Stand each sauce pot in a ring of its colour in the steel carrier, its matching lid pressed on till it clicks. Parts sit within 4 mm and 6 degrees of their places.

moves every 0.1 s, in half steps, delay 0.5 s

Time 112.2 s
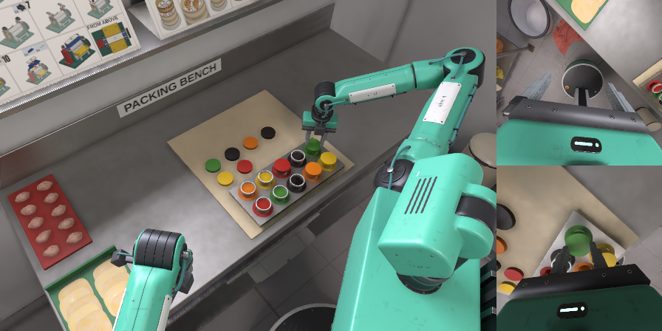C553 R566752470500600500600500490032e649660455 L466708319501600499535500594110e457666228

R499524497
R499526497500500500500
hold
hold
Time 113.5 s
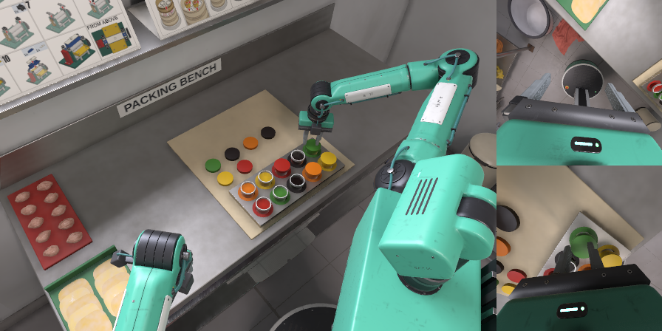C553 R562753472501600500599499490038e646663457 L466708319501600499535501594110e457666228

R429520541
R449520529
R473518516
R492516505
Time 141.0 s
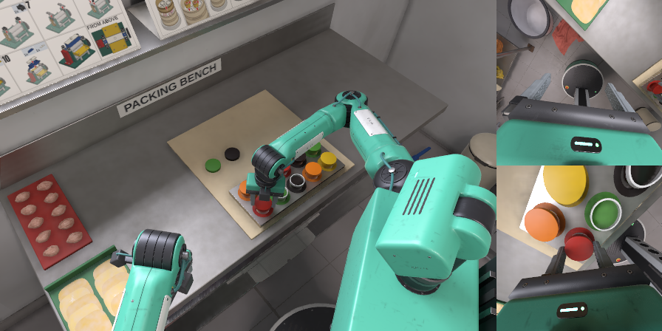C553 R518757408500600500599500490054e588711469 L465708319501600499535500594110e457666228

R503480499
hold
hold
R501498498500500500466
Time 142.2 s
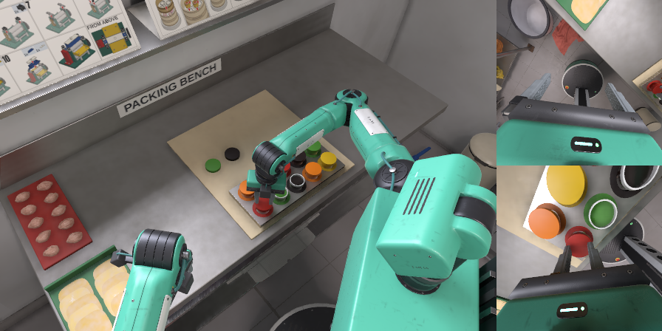C553 R519754409500600500599500490032e588710469 L466708319501600499535500594110e457666228

R501528498
hold
hold
hold
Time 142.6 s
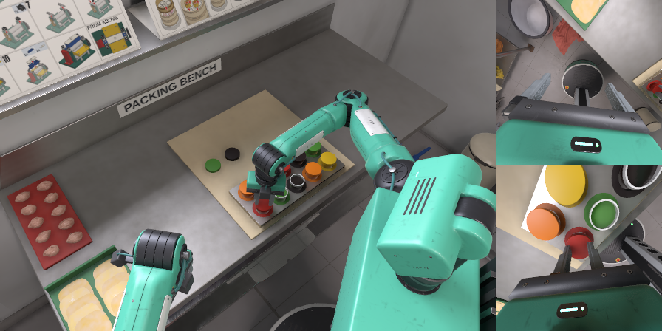C553 R519755409500600500599500490032e588710469 L466708319501600499535500594110e457666228

R491498511
R476472527500500500521
R457466546
R446474556500500500534
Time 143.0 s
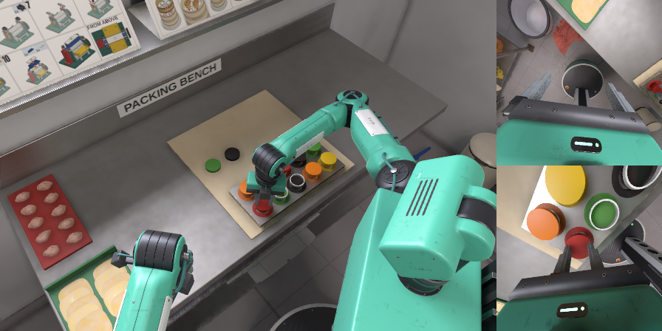C553 R519755409500600500599500490032e588710469 L466708318501600499535500594110e457666228

R438490565
R432498570
R431504572
R431506572
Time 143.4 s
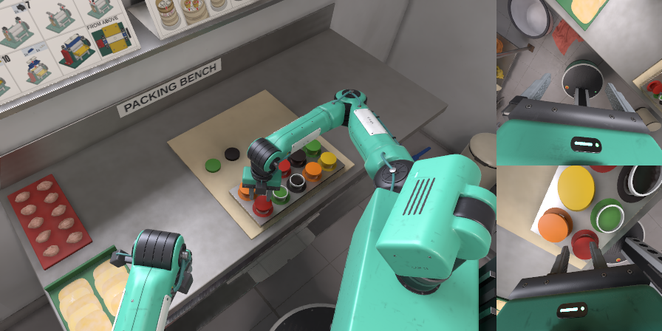C553 R514752413500600500599500490051e587710469 L465708319501600499535500594110e457666228

R432508570
R430508569
R434512567
R439516563
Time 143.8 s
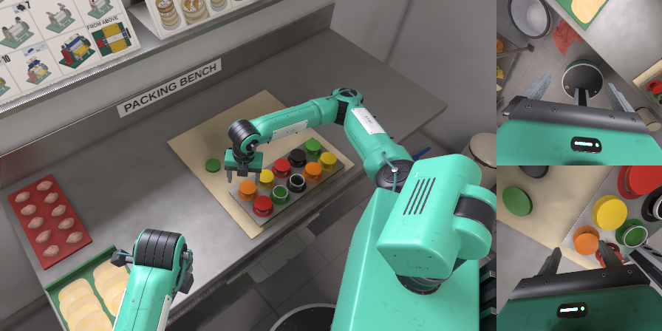C553 R501751428501600500599499490075e583708469 L466708319501600499535500594110e457666228

R450522549
R465528532
R483528515
R496520502
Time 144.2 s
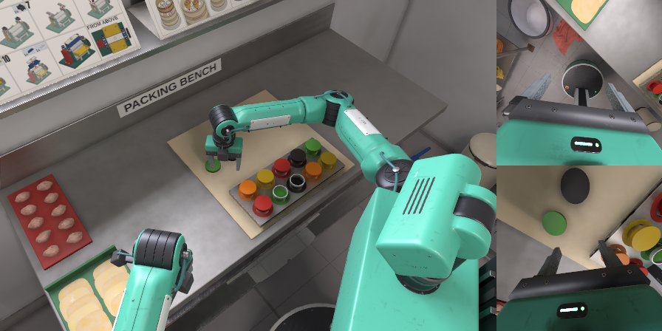C553 R486753443501600499599499490075e575709467 L466708319501600499535500594110e457666228

R501510498
hold
hold
hold
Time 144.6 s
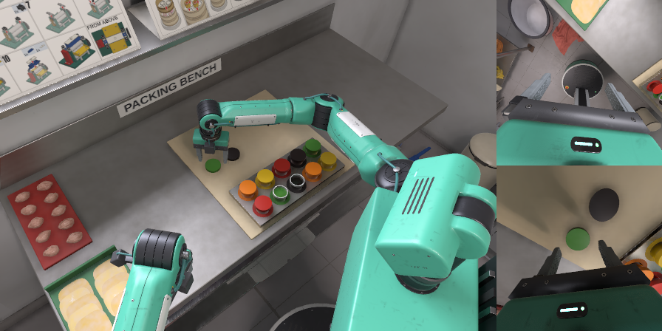C553 R477759453501600500599499490075e568711465 L466708319501600499535500594110e457666228

R503514499
R503528499499500502500
R501528498
R501518498
R502510497
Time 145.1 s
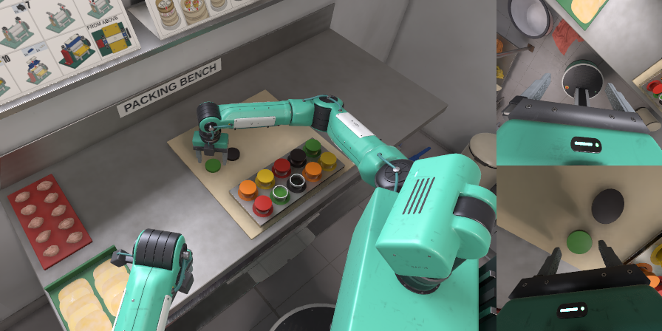C553 R477761454500600500599500490075e568712464 L466708319501600499535500594110e457666228

hold
hold
R501496498500500500471
hold
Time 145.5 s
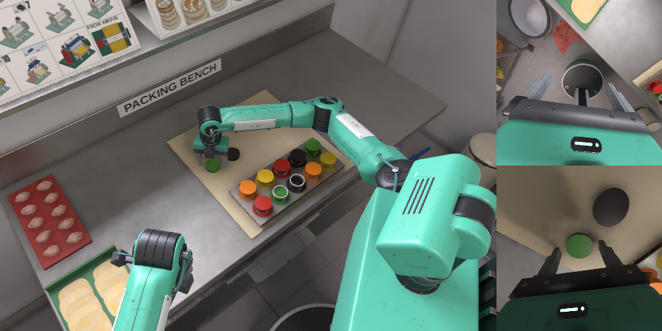C553 R477766454500600500599500490075e569713464 L466708319501600499535500594110e457666228

hold
hold
R504494498
R510472495
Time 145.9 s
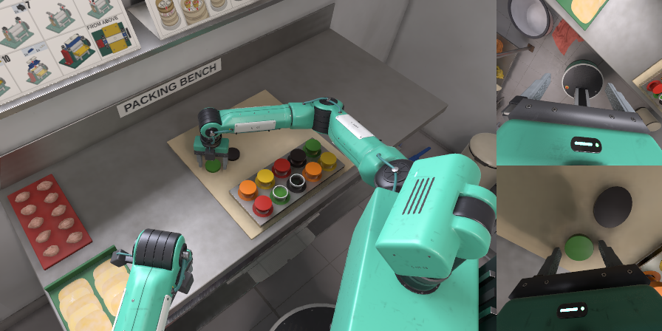C553 R477768454500600500599500490075e569714464 L466708319501600499535500594110e457666228

R522448488
R545438474497500501500
R567442462496500500500
R585454452493500500500
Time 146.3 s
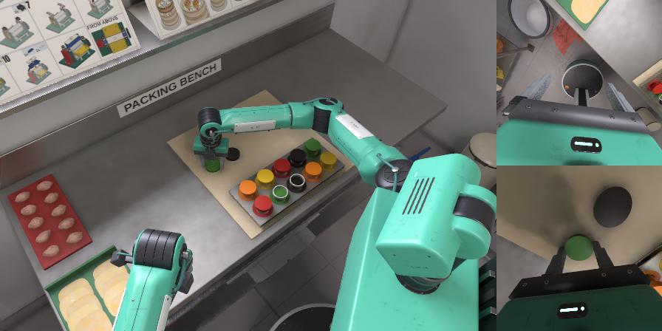C553 R477767454500600500599500490054e569714464 L466708319501600499535500594110e457666228

R595468447491500499500
R599476444491500499500
R600480443491500499500
R601484441491500499500
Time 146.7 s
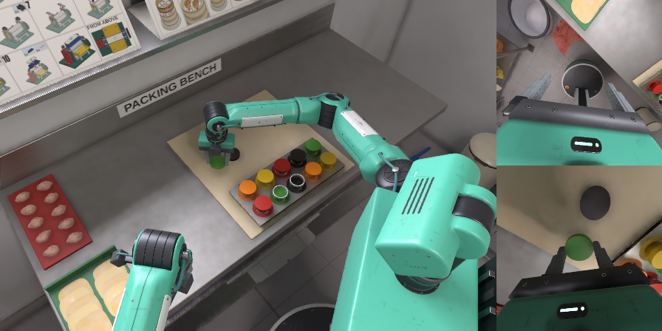C553 R483757450499600499599501490054e573711466 L466708319501600499535500594110e457666228

R600486443491500499500
R597488443491500499500
R591496446491500499500
R575508455
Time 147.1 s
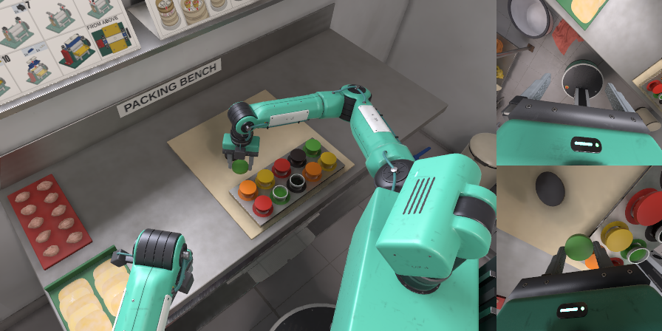C553 R503750438498600494599501490054e589706470 L466708319501600499535500594110e457666228

R555518469496500500500
R530522483
R509518494
R501512498
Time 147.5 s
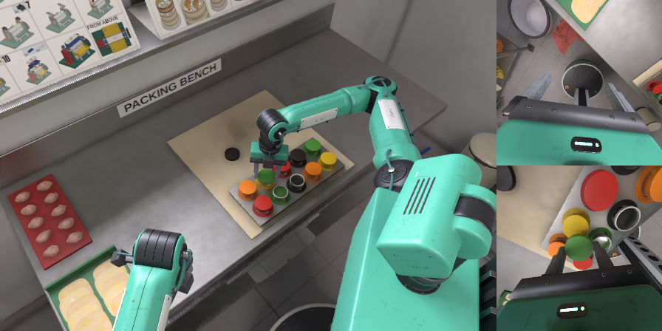C553 R523748426498599488599501490054e606698471 L466708319501600499535500594110e457666228

R501506498
hold
hold
hold
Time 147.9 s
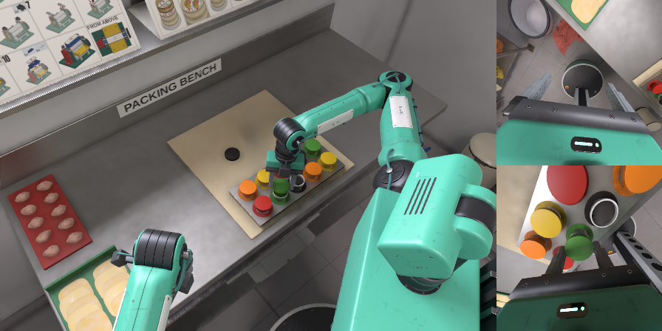C553 R533751421498599486599500490054e616693470 L466708319501600499535500594110e457666228

hold
R501508498
R500516496
R502512489
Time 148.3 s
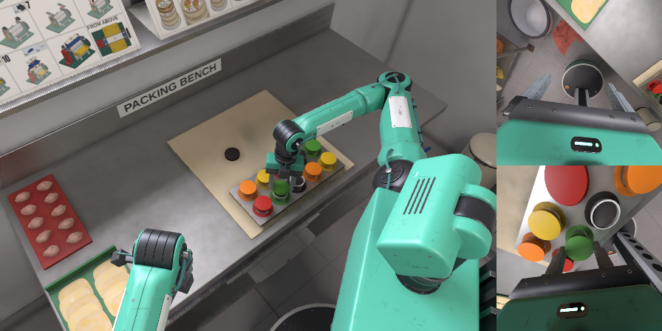C553 R533753421498599486599500490054e616693470 L466708319501600499535500594110e457666228

R501506487504500500500
R501506491517500499500
R501508498527500498512
R499506502520500498500
R500500500
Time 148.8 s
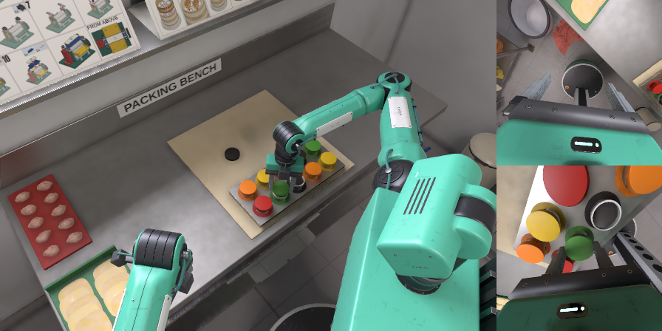C553 R533755421498599486599500490054e616694470 L466708319501600499535500594110e457666228

R501498498503500499500
R502496497
R501484498
R503472499
